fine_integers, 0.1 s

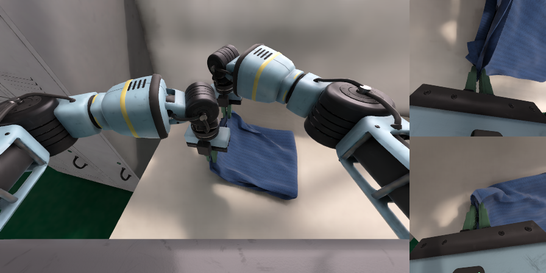R 632 -86 874, -1 -16 -99, -30 -94 15, 7. L 441 -22 874, -5 -14 -99, -28 -95 15, 8. Base. Head 0 52. Camera 190 0 1303, 62 0 -79, 0 -100 0
63186,-8607,87356,29478,-4545,288,659,44116,-2203,87425,29584,-4342,-447,753,0,0,0,-4,9077

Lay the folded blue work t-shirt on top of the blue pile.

62786,-9337,89261,29734,-4584,230,571,43705,-3034,89329,29854,-4381,-377,534,4,-4,1,-12,9078
